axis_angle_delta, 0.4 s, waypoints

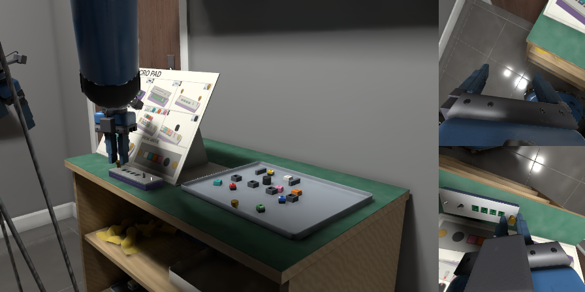R 499 74 47, 0 0 -100, -3 100 0, 22. L 445 350 148, 44 16 -88, -12 -96 -24, 94. Camera -311 -495 329, 91 32 -25, 33 -94 0

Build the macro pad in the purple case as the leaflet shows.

right position: 0.0 0.0 0.0; rotation: 0.00 0.00 1.00 17.3; gripper: 0.0
left position: 0.0 0.0 0.0
